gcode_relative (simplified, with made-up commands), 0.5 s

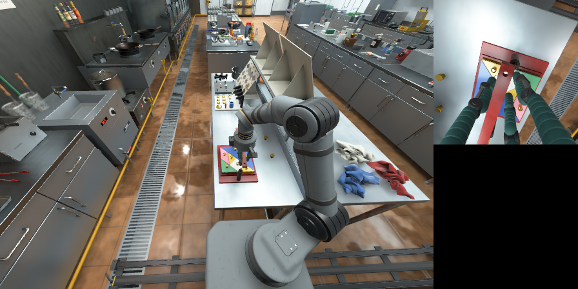R 468 15 1001, 4 -8 -100, -86 50 -8, 38. Base. Camera 18 168 1636, 66 -2 -75, -3 -100 0

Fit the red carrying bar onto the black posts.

G91 G1 X-6.4 Y10.1 Z-3.2 A0.4 B0.1 C0.1 S25.7
